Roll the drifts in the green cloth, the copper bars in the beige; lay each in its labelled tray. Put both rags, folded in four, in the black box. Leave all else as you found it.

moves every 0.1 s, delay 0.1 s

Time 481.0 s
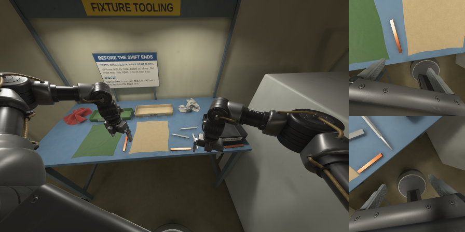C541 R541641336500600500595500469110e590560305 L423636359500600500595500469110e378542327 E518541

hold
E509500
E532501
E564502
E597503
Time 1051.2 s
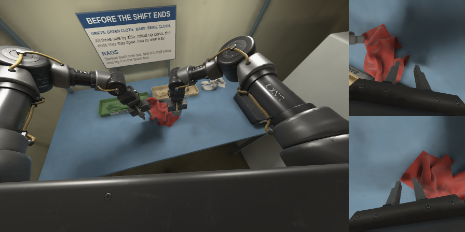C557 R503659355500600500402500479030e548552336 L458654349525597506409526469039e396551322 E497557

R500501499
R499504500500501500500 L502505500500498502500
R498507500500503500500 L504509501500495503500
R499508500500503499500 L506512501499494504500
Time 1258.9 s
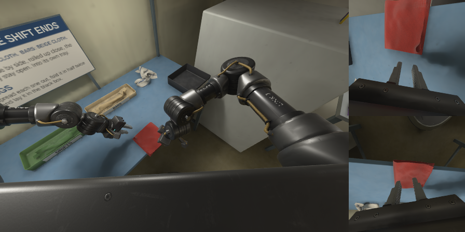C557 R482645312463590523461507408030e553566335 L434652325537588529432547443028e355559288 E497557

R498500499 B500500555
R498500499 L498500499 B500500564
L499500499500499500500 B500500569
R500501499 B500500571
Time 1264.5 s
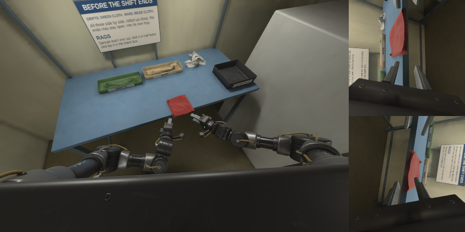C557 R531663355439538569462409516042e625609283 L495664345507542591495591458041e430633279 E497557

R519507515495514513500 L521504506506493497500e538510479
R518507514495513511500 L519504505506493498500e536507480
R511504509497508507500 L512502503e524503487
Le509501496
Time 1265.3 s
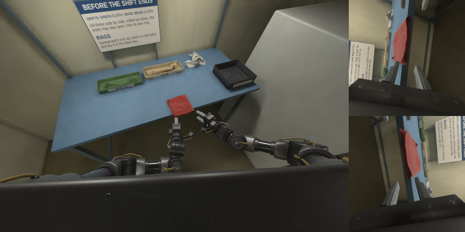C557 R538665361446533577481406528042e624612280 L502665347499535594502594465041e444636271 E497557

R495501505 L499501506e499500499
R489501511 L497501513e499501497
R485501514 L496502517e499502496
R486501514 L496502516e500502496
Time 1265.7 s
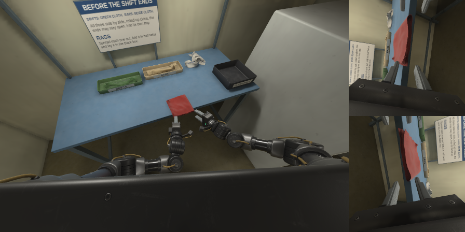C557 R535665365446533577481406527042e621613282 L502665352499535594502594465041e444636270 E497557

R489500512 L498501514
R492500510 L499501513
R493501510 L500500513
R493502511 L500501513
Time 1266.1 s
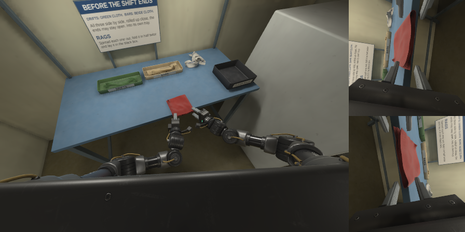C557 R531665369446533577481406527042e616614286 L501666358499535594501594465041e444636272 E497557

R493502511 L499501513
R493501509 L499501512
R496500506 L500500507
hold
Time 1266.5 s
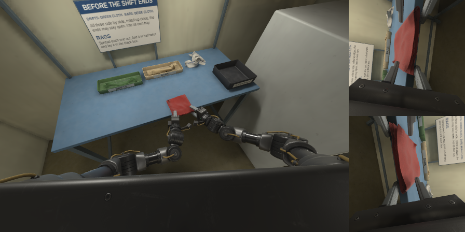C557 R528666373446533577481406528042e613615288 L501666362499535594502594465041e445635274 E497557

hold
hold
hold
R500501500500500500492 L500501500500500500493
hold
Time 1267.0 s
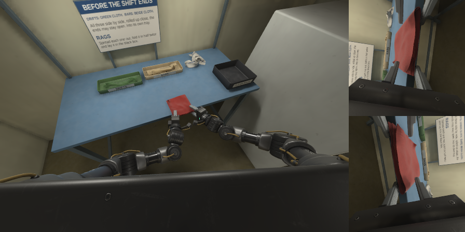C557 R528666373446533577481406527042e613615288 L501666362499535594502594465041e445635274 E497557

R500500499 L500500500
hold
R500500500
R499500500500500500491 L500500500500500500492
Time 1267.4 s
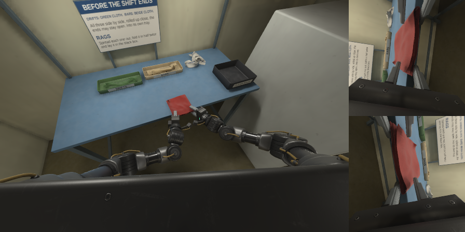C557 R528666373446533577481406527034e613615288 L501666363499535594502594465034e445635274 E497557

Re500498503
R500499500500500500492 L500500500500500500491
L500499500
hold
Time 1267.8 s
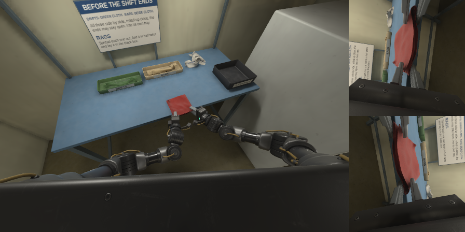C557 R528665373446533577481406528017e614614289 L501666362499535594501594465017e445635274 E497557

hold
R499500500500500500491 L499500500500500500492
hold
R500500500
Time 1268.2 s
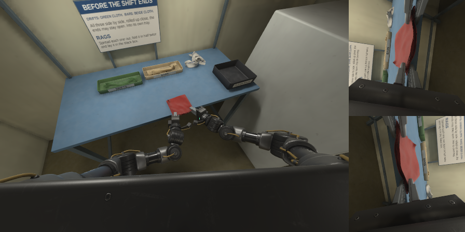C557 R528665373446533577481406527007e614614289 L501665363499535594501594465007e444635274 E497557

hold
L500500500500500500495
hold
R500500500
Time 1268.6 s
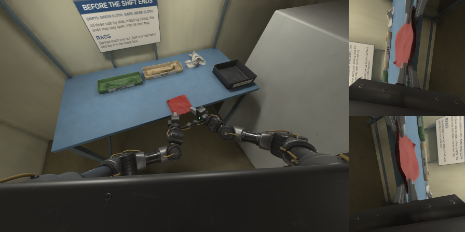C557 R528665373446533577481406527007e614614289 L501665363499535594501594465004e444635274 E497557

hold
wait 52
R498492501496500500500 L499492501497499498500
R497484502492501501500 L498484503494498495500
R498479504491501501500 L498480504493497493500
